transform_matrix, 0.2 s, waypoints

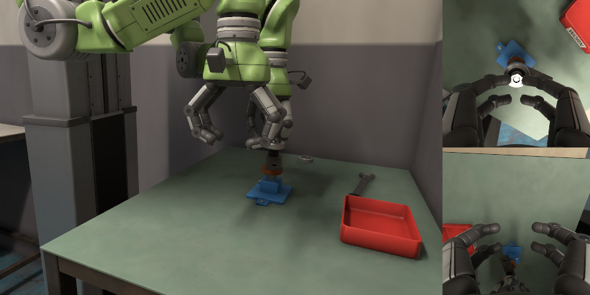R 288 -205 150, 0 0 -100, -99 11 0, 47, tips 18 -31 131, 18 31 130, -18 32 131, -18 -32 131. L 321 -19 120, 0 0 -100, 48 -88 0, 15, tips 18 15 131, 18 -16 131, -18 -15 131, -18 15 131. Base. Camera 373 -645 260, -22 94 -25, 97 24 3
right matrix: -0.111 -0.994 0.004 0.288 -0.994 0.111 0.000 -0.205 -0.001 -0.004 -1.000 0.150; gripper: 0.047; thumb: 0.018 -0.031 0.131; index: 0.018 0.031 0.130; middle: -0.018 0.032 0.131; ring: -0.018 -0.032 0.131
left matrix: 0.875 0.484 0.001 0.321 0.484 -0.875 -0.001 -0.019 0.000 0.001 -1.000 0.120; gripper: 0.015; thumb: 0.018 0.015 0.131; index: 0.018 -0.016 0.131; middle: -0.018 -0.015 0.131; ring: -0.018 0.015 0.131
base: 0.000 0.000 0.000

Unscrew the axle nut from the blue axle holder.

right matrix: -0.113 -0.994 0.005 0.288 -0.994 0.113 -0.001 -0.205 0.001 -0.005 -1.000 0.150; thumb: 0.018 -0.032 0.131; index: 0.018 0.031 0.131
left matrix: 0.664 0.748 0.001 0.324 0.748 -0.664 0.000 -0.024 0.000 0.001 -1.000 0.120; gripper: 0.007; thumb: 0.018 0.010 0.127; index: 0.018 -0.006 0.125; middle: -0.018 -0.005 0.125; ring: -0.018 0.005 0.125
